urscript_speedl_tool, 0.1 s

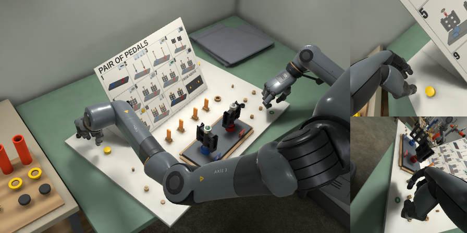R 366 989 1060, -7 99 8, -91 -3 -41, 14, tips 17 25 108, 26 68 109, 6 43 75, -13 40 66. L -266 974 873, 0 100 0, 64 0 -77, 26, tips 17 -25 124, 25 -68 125, 6 -67 124, -13 -40 67. Base. Camera 1045, 0 71 71, 100 0 0

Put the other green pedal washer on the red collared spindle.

speedl(in_tool([0.010, -0.004, 0.083, -0.02, -0.06, -0.01]), a=5) # right
rq_move(216) # right
set_thumb([0.000, 0.000, 0.000]) # right
set_index([0.000, 0.000, 0.000]) # right
set_middle([0.000, 0.000, 0.000]) # right
set_ring([0.000, 0.000, 0.000]) # right
speedl(in_tool([0.000, 0.000, 0.000, 0.00, 0.00, 0.00]), a=5) # left
rq_move(185) # left
set_thumb([0.000, 0.000, 0.000]) # left
set_index([0.000, 0.000, 0.000]) # left
set_middle([0.000, 0.000, 0.000]) # left
set_ring([0.000, 0.000, 0.000]) # left
set_base([0.000, 0.000, 0.00])
